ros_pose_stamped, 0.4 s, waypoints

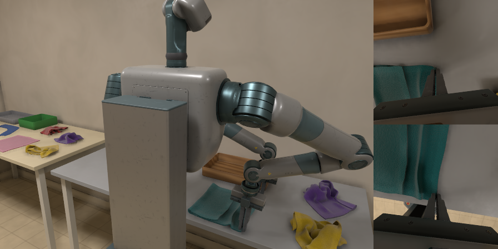R 277 -184 818, 0 9 -100, -3 -100 -9, 5. L 511 -191 817, 0 10 -100, 3 -99 -10, 4. Base. Camera -666 -417 1532, 85 45 -28, 47 -88 1
right_pose: {position: {x: 0.2767, y: -0.1838, z: 0.8179}, orientation: {x: -0.999, y: 0.017, z: 0.000, w: 0.046}}
right_gripper: {position: 0.0054}
left_pose: {position: {x: 0.5110, y: -0.1909, z: 0.8165}, orientation: {x: -0.999, y: -0.016, z: 0.000, w: 0.048}}
left_gripper: {position: 0.0043}
base: {forward: 0.0000, left: 0.0000, turn_left: 0.000}

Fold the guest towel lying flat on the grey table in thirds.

right_pose: {position: {x: 0.2786, y: -0.1790, z: 0.8250}, orientation: {x: -0.999, y: 0.017, z: 0.002, w: 0.037}}
right_gripper: {position: 0.0000}
left_pose: {position: {x: 0.5134, y: -0.1839, z: 0.8253}, orientation: {x: -0.999, y: -0.017, z: -0.003, w: 0.040}}
left_gripper: {position: 0.0000}
base: {forward: -0.0001, left: 0.0002, turn_left: 0.000}
